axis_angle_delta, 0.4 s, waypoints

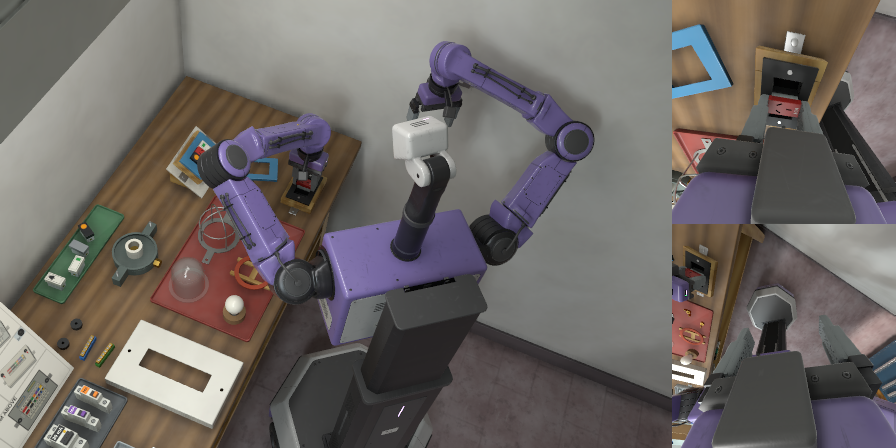R 383 -183 326, 0 0 -100, 0 -100 0, 94. L 465 91 52, 0 0 -100, -62 -79 0, 43. Base. Camera -673 545 1632, 51 -26 -82, -29 -95 12

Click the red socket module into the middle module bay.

right position: 0.0 0.0 0.0
left position: 0.0 0.0 -0.9; rotation: -0.66 -0.70 -0.29 0.2; gripper: 3.3
base: 0.0 0.0 0.0
